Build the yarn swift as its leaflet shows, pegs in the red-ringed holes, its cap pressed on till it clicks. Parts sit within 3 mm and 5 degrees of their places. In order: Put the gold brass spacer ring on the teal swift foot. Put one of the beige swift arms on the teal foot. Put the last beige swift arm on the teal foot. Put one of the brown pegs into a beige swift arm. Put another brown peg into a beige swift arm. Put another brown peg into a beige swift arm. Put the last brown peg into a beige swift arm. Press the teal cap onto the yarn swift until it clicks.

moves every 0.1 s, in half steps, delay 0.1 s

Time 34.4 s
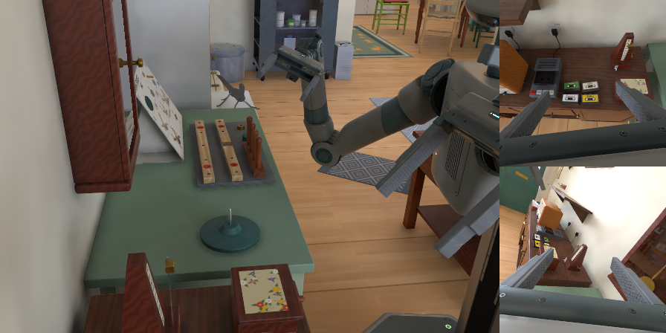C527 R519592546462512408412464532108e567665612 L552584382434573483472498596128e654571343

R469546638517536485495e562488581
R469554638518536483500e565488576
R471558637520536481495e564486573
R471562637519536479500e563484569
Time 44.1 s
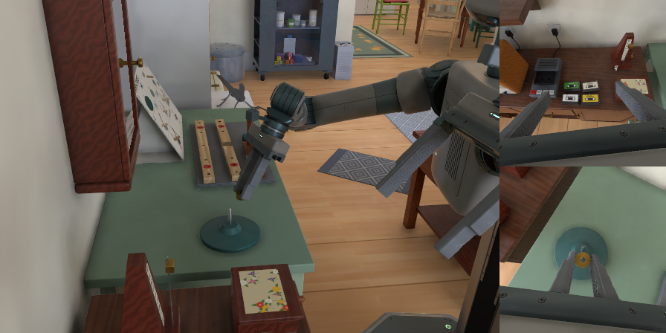C527 R495656517458588478455500589029e541633605 L552584382434573483472498596128e654571343

hold
R486504493
R469510485
R460518479
R462522481
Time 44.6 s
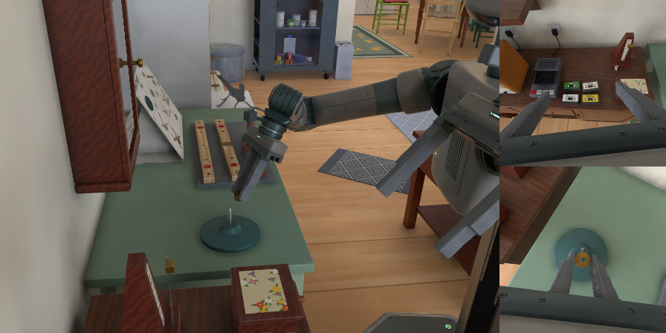C527 R493657516458588478455500589029e541633604 L552584382434573483472498596128e654571343

R476524487
R490526494
R498530500
R502536501
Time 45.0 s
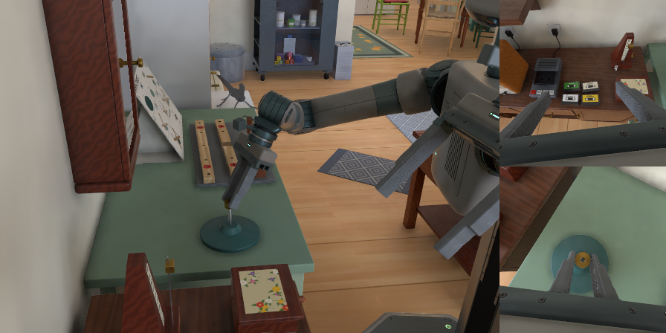C527 R487661513458588479455500589029e540635602 L551584382434573483472498596128e654571343

R502542501
R502546501
R502548501
R500542502
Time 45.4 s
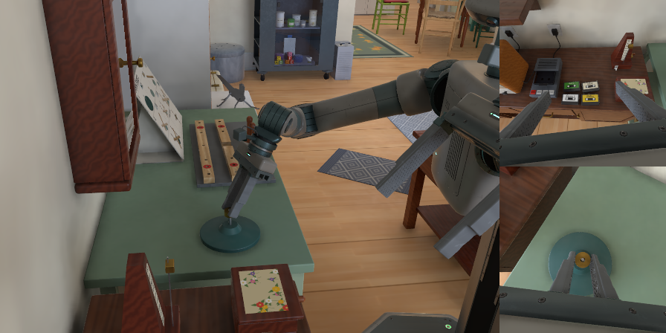C527 R488668513458588478455500589029e543639602 L552584382434573483472498596128e654571343

R500528502
hold
hold
hold
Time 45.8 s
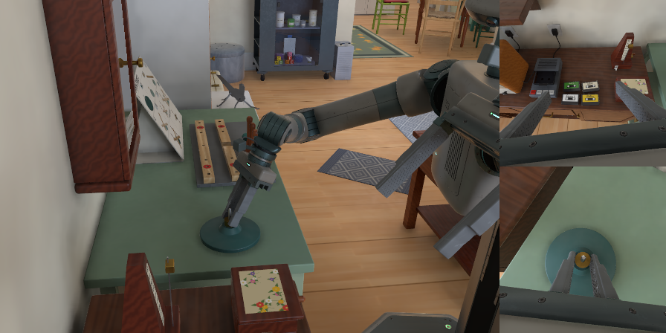C527 R487674513458588478455500589029e544642603 L552584382434573483472498596128e654571343

R502498501500500500521
hold
hold
R502498501
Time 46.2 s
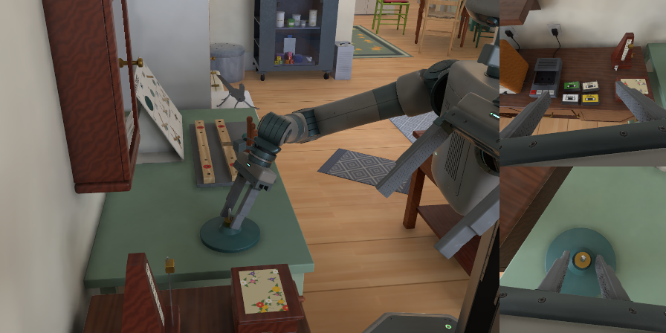C527 R488674513458588478455500589050e544642603 L552584382434573483472498596128e654571343

R503496503
R513480509500506500500
R523462517500514500500
R532442529502526500500
R536434543502536500500e483460506
